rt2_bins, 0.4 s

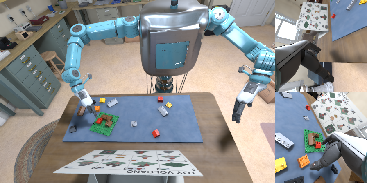R 439 -491 74, 0 0 -100, 86 51 0, 58, tips 15 -3 124, 15 96 126, 7 44 74. L 561 241 157, 28 20 -94, -57 82 0, 96, tips 15 12 123, 21 -106 124, 4 -106 125. Base. Camera 884 -181 685, -68 -6 -73, 1 100 -9

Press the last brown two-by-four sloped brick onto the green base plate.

0 105 65 124 129 127 35 102 128 128 128 128 128 128 128 128 128 128 128 128 128 128 128 0 128 128 128 128 128 128 128 128 128 128 128 128
